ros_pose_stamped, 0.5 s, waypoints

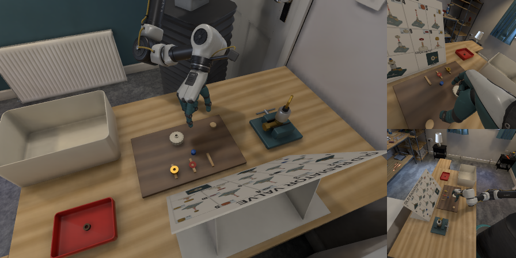R 430 -490 109, 28 -2 -96, 0 -100 2, 50, tips 15 3 124, 15 91 126, 7 44 74, -10 40 66, -21 39 59. Base. Camera 696 -821 584, -41 46 -79, 76 66 -1
pose: {position: {x: 0.4301, y: -0.4905, z: 0.1085}, orientation: {x: 0.990, y: 0.000, z: 0.141, w: 0.012}}
gripper: {position: 0.0496}
thumb: {thumb_x: 0.0151, thumb_y: 0.0027, thumb_z: 0.1241}
index: {index_x: 0.0152, index_y: 0.0910, index_z: 0.1255}
middle: {middle_x: 0.0066, middle_y: 0.0435, middle_z: 0.0743}
ring: {ring_x: -0.0100, ring_y: 0.0401, ring_z: 0.0664}
little: {little_x: -0.0209, little_y: 0.0389, little_z: 0.0593}
base: {forward: 0.0000, left: 0.0000, turn_left: 0.000}

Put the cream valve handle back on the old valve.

pose: {position: {x: 0.3674, y: -0.5526, z: 0.0640}, orientation: {x: 0.981, y: -0.140, z: 0.126, w: 0.034}}
gripper: {position: 0.0495}
thumb: {thumb_x: 0.0151, thumb_y: 0.0026, thumb_z: 0.1240}
index: {index_x: 0.0153, index_y: 0.0905, index_z: 0.1248}
middle: {middle_x: 0.0066, middle_y: 0.0436, middle_z: 0.0744}
ring: {ring_x: -0.0101, ring_y: 0.0401, ring_z: 0.0666}
little: {little_x: -0.0214, little_y: 0.0387, little_z: 0.0586}
base: {forward: 0.0001, left: 0.0000, turn_left: 0.000}
